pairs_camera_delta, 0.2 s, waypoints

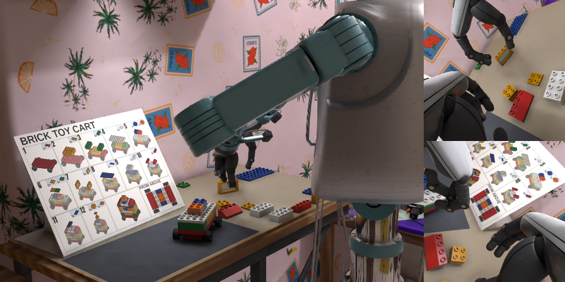R 70 64 1690, 2 97 22, -99 -1 11, 43, tips 15 18 124, 24 75 126, 7 76 125. L 38 114 1565, 3 97 22, 29 21 -93, 18, tips 17 -24 106, 17 -70 108, 6 -44 74. Base. Camera 585, -2 -97 -23

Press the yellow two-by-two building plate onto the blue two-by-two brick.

R: position x=+27 y=-15 z=+48 rotation rx=+0.3 ry=-1.4 rz=-0.7 grip=-1 thumb thumb_x=+0 thumb_y=-1 thumb_z=+0 middle middle_x=+0 middle_y=+0 middle_z=+0 | L: position x=+25 y=+9 z=+55 rotation rx=+0.4 ry=+7.3 rz=+2.0 grip=-1 thumb thumb_x=+0 thumb_y=+1 thumb_z=+0 index index_x=+0 index_y=+0 index_z=+0 middle middle_x=+0 middle_y=+0 middle_z=+0 | base forward=+0 left=+0 turn_left=+0.0
